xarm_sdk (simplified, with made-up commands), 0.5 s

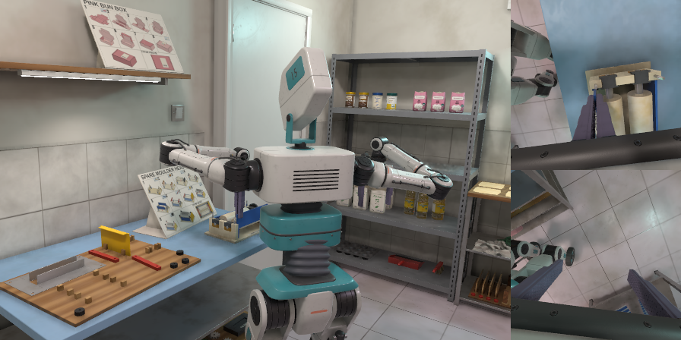R 220 -439 172, 0 0 -100, 0 -100 0, 128. L 365 132 114, 0 0 -100, 82 57 0, 4. Base. Camera -1252 620 635, 93 -32 -19, -32 -95 3
right.set_servo_cartesian([220.0, -438.9, 171.7, 180.0, 0.2, -0.1])
right.set_gripper_position(850)
left.set_servo_cartesian([364.9, 132.3, 113.7, 179.9, -0.1, 125.0])
left.set_gripper_position(27)
base.move(0.0, 0.0, 0.0)

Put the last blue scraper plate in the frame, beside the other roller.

left.set_servo_cartesian([364.8, 132.3, 74.3, 179.9, 0.1, 124.9])
left.set_gripper_position(0)
base.move(-0.1, 0.0, 0.0)
